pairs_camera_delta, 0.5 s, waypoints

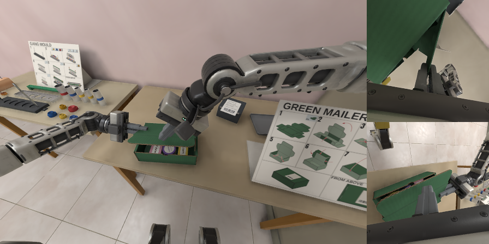R -54 37 340, -57 55 61, -82 -43 -38, 0. L -149 33 468, 99 17 -1, 16 -95 -27, 6. Base. Head 3 46. Camera 480, 0 -70 -72

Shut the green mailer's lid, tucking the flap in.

R: position x=-65 y=+43 z=+29 rotation rx=+0.0 ry=+0.3 rz=+0.1 | L: position x=+0 y=+0 z=+1 rotation rx=-0.6 ry=-0.8 rz=+0.5 grip=-6 | base forward=+0 left=+0 turn_left=+0.0 | head pan=+0.6 tilt=-0.2
